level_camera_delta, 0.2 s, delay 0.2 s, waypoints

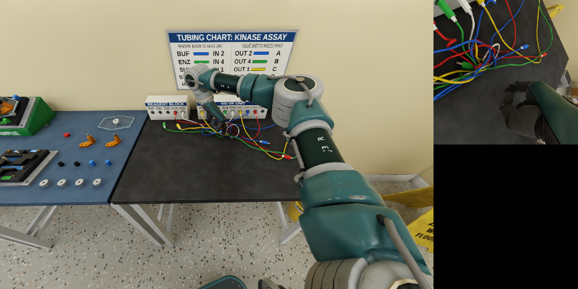R -29 443 491, -31 90 -30, 94 34 5, 0, tips 33 78 94, 28 110 121, 5 40 64, -10 37 59, -22 37 54. Base. Head -20 46. Camera 540, 0 72 69, 100 0 0

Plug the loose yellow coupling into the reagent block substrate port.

R455496506514444495500t500500501i500499500m500500500r500500501l501500501 B500500499
